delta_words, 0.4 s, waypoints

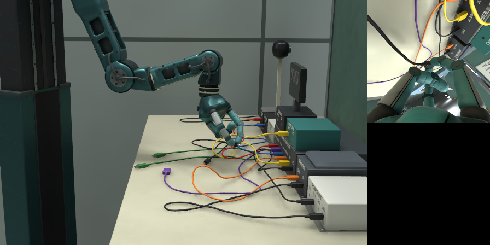R 137 391 1410, 44 73 -53, 56 -68 -47, 20, tips 0 29 104, 11 7 150, -11 7 149. Base. Camera 480, 0 23 97, 100 -1 0

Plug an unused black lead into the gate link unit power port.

R right 53 up 22 near 9 tipaway 1 ccw 28 tipleft 2 close 15t500500500i486492491m514492491 B500500501
